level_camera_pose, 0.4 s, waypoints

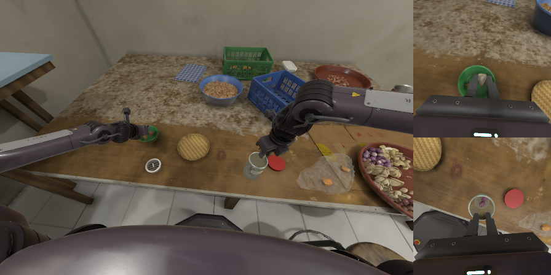R 229 472 284, -3 99 10, 94 0 33, 16. L -334 560 498, 4 69 72, 100 0 -5, 18. Base. Head 5 52. Camera 668, 0 79 61, 100 0 0
R557618321497599510594500533016 L416640375504569572600500495018 B500500500 E500500

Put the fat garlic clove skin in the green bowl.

R557626322496599510594500534011 L416645376504569572600500494014 B499500500 E499500
